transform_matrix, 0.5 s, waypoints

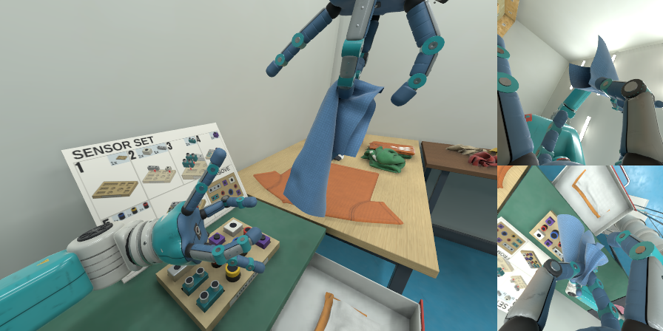R 403 -112 1161, 3 9 -100, -84 54 3, 0, tips 0 -1 120, 50 0 123, 0 11 121, -98 0 107. L 380 -2 1001, 3 -96 27, 100 3 0, 52, tips 0 33 123, 96 0 109, 0 -32 123, -95 0 110. Base. Head 0 22. Camera 169 0 1162, 93 0 -38, 0 -100 0
right matrix: -0.545 -0.838 0.027 0.403 -0.834 0.545 0.089 -0.112 -0.089 0.026 -0.996 1.161; gripper: 0.000; thumb: 0.000 -0.001 0.120; index: 0.050 0.000 0.123; middle: 0.000 0.011 0.121; ring: -0.098 0.000 0.107
left matrix: 0.013 0.999 0.029 0.380 -0.271 0.032 -0.962 -0.002 -0.962 0.005 0.272 1.001; gripper: 0.052; thumb: 0.000 0.033 0.123; index: 0.096 0.000 0.109; middle: 0.000 -0.032 0.123; ring: -0.095 0.000 0.110
base: 0.000 0.000 0.000
head: 0.000 0.386

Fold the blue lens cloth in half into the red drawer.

right matrix: -0.545 -0.838 0.027 0.403 -0.834 0.545 0.088 -0.113 -0.089 0.025 -0.996 1.161; thumb: 0.000 0.005 0.114; middle: 0.000 0.000 0.116; ring: -0.098 0.000 0.106
left matrix: -0.009 0.993 -0.120 0.393 -0.091 -0.120 -0.989 0.003 -0.996 0.002 0.092 1.032; gripper: 0.054; thumb: 0.000 0.034 0.123; index: 0.095 0.000 0.109; middle: 0.000 -0.034 0.123; ring: -0.096 0.000 0.109
head: 0.000 0.389
